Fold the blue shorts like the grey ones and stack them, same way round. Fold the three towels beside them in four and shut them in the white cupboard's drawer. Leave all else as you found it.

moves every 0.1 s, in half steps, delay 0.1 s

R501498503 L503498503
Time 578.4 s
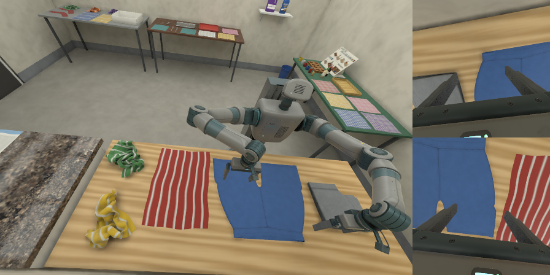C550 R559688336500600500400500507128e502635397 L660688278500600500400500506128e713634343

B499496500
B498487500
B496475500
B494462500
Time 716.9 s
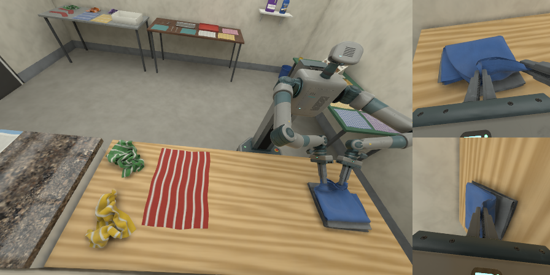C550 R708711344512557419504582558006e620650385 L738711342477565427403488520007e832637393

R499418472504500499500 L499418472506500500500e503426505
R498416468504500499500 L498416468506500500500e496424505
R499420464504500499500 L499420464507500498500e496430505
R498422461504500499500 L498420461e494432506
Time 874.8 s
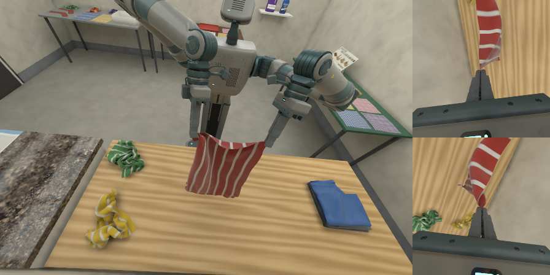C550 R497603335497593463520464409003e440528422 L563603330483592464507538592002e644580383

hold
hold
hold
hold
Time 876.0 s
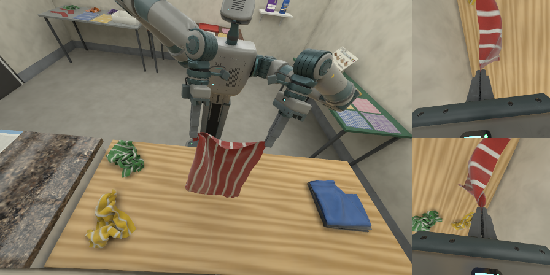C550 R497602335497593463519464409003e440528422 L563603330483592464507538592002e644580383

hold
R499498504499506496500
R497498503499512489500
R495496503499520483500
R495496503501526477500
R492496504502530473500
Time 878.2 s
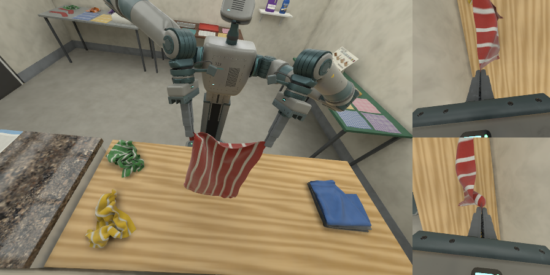C550 R494602336514591462468468411003e430531427 L563603330483592464507538592002e644580383

hold
R497498503
R495498503 L503496503
R491498503 L506496502
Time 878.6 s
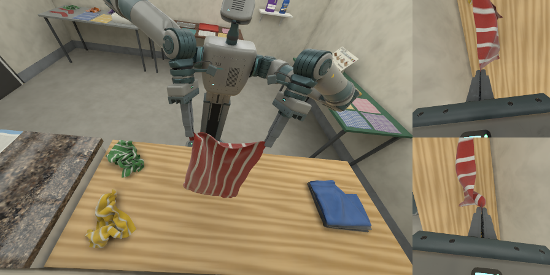C550 R494602336514591462468468411003e429531427 L563603330483592464507538592002e644580383

R488498505 L508496502
R486498504 L508498502
R486498504 L508498502
R486498504 L508498502
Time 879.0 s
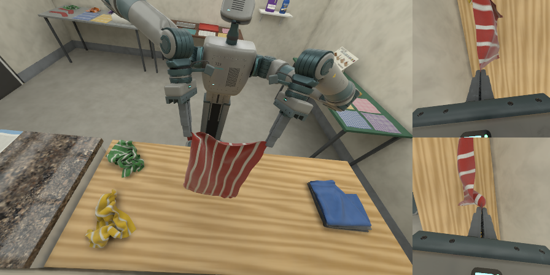C550 R492602336514591462468468411003e428531428 L564602330483592464507538592002e645580383

R486498504 L510498503
R485498506 L510498503
R485498506 L509498505
R485498506 L507498504
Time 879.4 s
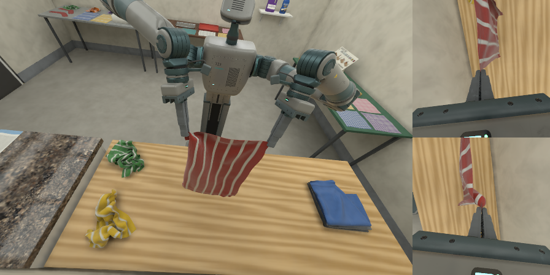C550 R490602336514591462468468411003e427532428 L565602330483592464507538592002e646580384

R486498504 L507498504501500498500
R486498504 L508498502
R486498504 L508496502
R486498504 L508496502
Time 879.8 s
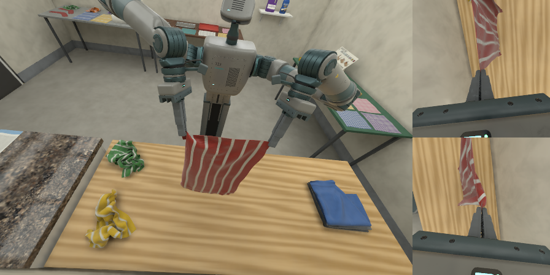C550 R488602336514591462468468411003e425533429 L566602330483592464508537592002e646580384

R488498505 L508496502
R491498503
R501498503 L501498503
R503498503
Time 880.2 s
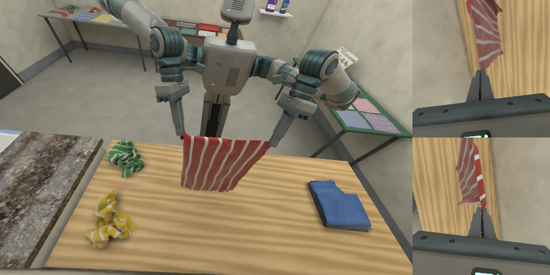C550 R486602337515591462468468411003e424533430 L567602330483592464508537592002e647580384

hold
hold
hold
L501498504
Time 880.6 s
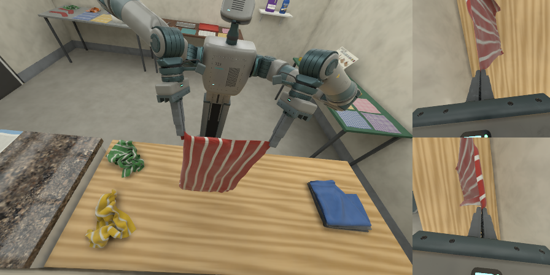C550 R487602336515591462468468411003e424533430 L567602330483592464508537593002e647580384

hold
hold
hold
hold
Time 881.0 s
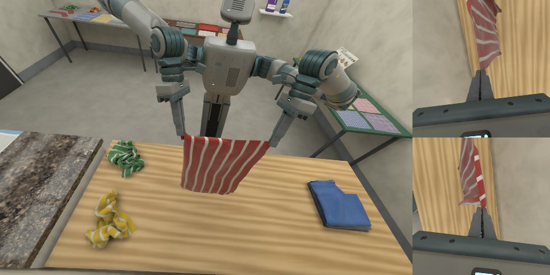C550 R487602337515591462468468411003e424533430 L567602330483592464508537592002e647580384

hold
hold
hold
hold
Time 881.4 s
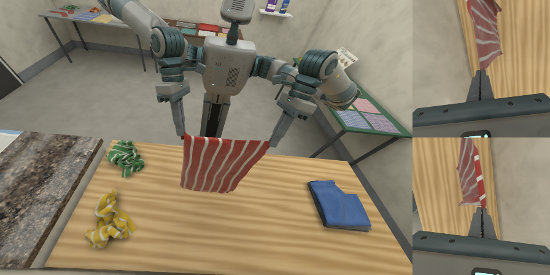C550 R487602337515591462468468411003e424533430 L567602330483592464508537593002e647580384

hold
hold
hold
hold
hold
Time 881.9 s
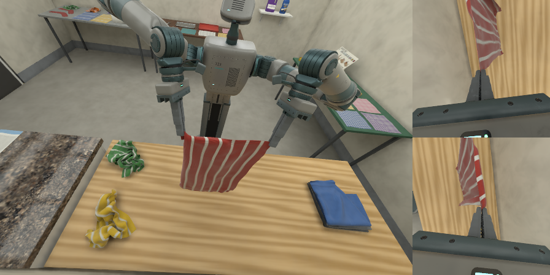C550 R487602337515591462468468411003e424533430 L567602330483592464508537593002e647580384

hold
hold
hold
hold
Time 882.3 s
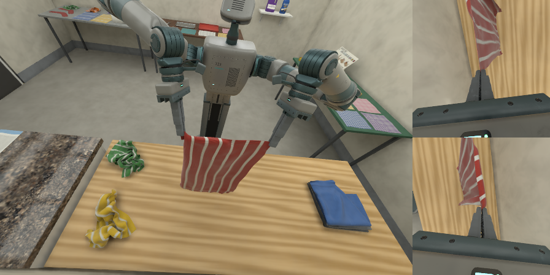C550 R487602337515591462468468411003e424533430 L567602330483592464508537593002e647580384

hold
hold
hold
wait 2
B499500500
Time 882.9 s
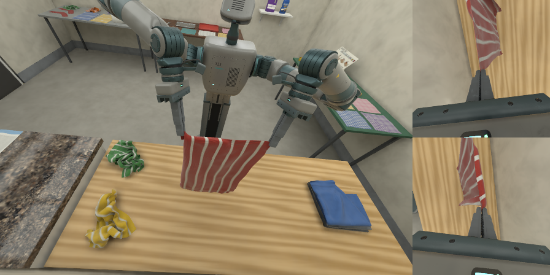C550 R487602337515591462468468411003e424533430 L567602330483592464508537593002e647580384

B492500500
B478500500
R499496508498502499500 B463500500
B451500500
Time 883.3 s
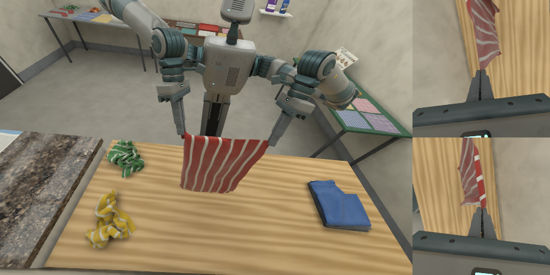C550 R487604340515592463468469411003e424533434 L567604334483592465508536593002e647580388

B443500500
R501494511 B441500500
B444500500
B453500501
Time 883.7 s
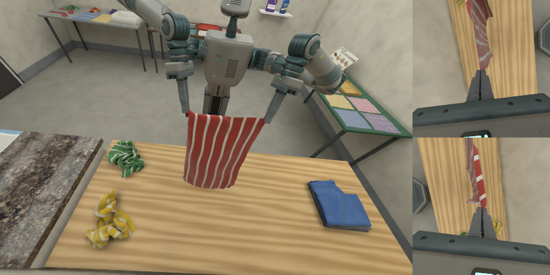C550 R489601368515591461467467412003e425533457 L569601361483592464508538592002e649580411

B465500501
B481500500
hold
hold
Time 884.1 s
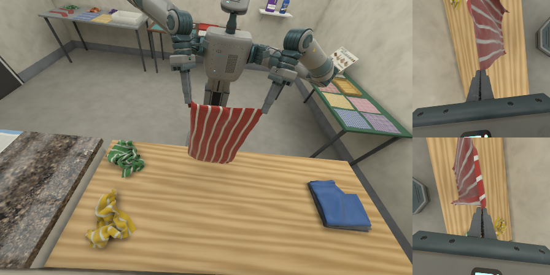C550 R490602379515591461467467411003e427533471 L570602373483592464507537592002e650580426

hold
hold
hold
hold
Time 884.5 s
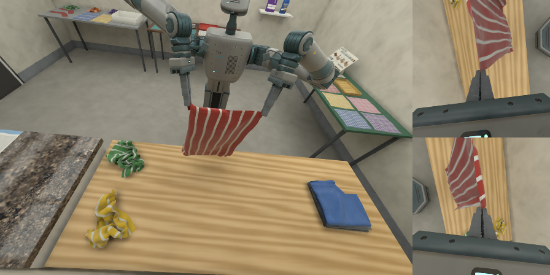C550 R490603377515591462467468411003e427533471 L570603371483592465508537593002e650580426

hold
hold
hold
hold
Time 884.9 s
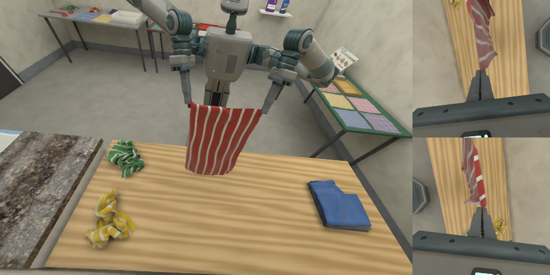C550 R490602379515591461467468411003e427533472 L570602372483592464508537592002e650580426

hold
hold
hold
hold
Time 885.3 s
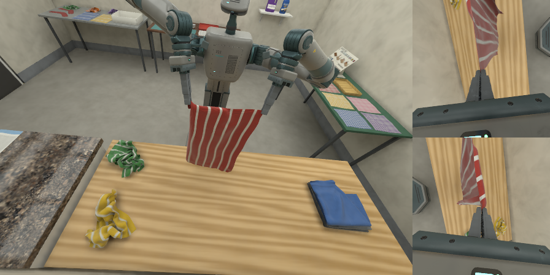C550 R490602378515591461467468411003e427533472 L570602372483592464508537593002e650580426

R500500500 L500500500
hold
R501500511 L501500511
R503498524501498503500 L502498526502500501500
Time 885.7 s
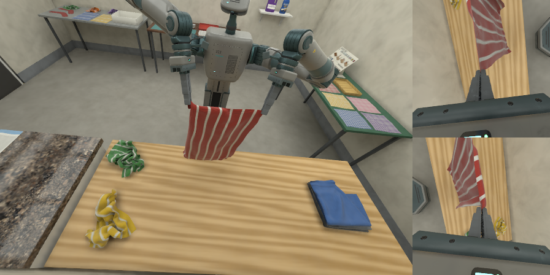C550 R490603378515591461467468411003e427533472 L570602372483592464508537593002e650580426

R504498546503494503500 L502498545504500499500e512490508
R505498563505492504500 L503498562506500500500e518478514
R507500574506490506500 L502500572507500498500e520472517
R508500578506488506500 L502500578509500499500
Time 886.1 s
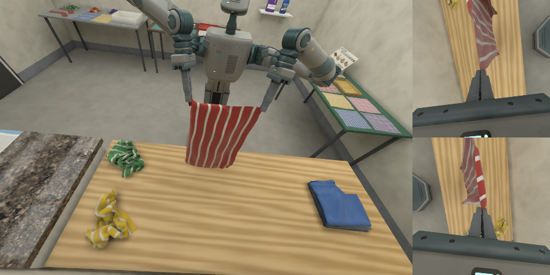C550 R490603385514592463470469410003e426532474 L570603378484593466507535593002e652579427

R508502578508488507500 L501502580511500499500
R507504576508488507500 L504504579511500499500e517490512
R507506576508490507500 L502504577508500501500e521474519
R507506576508490507500 L504506577509500499500e521474519
